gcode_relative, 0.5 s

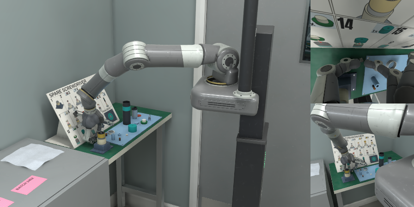R 683 17 10, 3 -27 -96, -14 -96 26, 9, tips 0 -17 157, 30 124 157, 0 15 160, -30 125 157. Base. Camera -199 1776 899, 29 -90 -34, -95 -30 0

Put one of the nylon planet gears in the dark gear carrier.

G91 G1 X-0.1 Y0.0 Z-4.3 A0.0 B0.0 C0.0 S0.0
M100 (thumb) 0.0 2.6 0.0
M100 (middle) 0.0 -4.6 0.1
